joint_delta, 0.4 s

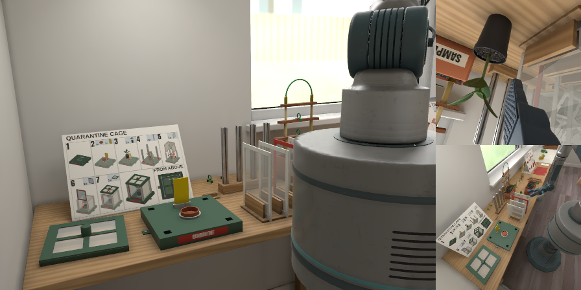R joints 28 62 118 -73 -54 1, 542 -56 143, 57 57 -59, -70 71 1, 78. Torso joints 344. Base. Camera -646 294 477, 98 3 -21, 2 -100 -3

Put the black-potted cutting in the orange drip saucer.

R532589407417489497500 B500500500
